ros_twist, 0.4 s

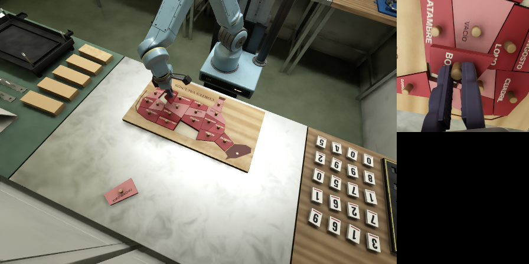R 510 -121 91, -9 24 -97, 93 37 0, 10. Base. Camera 960 121 697, -48 -10 -87, -38 92 10

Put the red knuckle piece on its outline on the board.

twist: {linear: {x: -0.042, y: -0.094, z: -0.044}, angular: {x: 0.02, y: -0.01, z: 0.20}}
gripper: {position: 0.000}
cmd_vel: {linear: {x: 0.000, y: 0.000}, angular: {z: 0.000}}
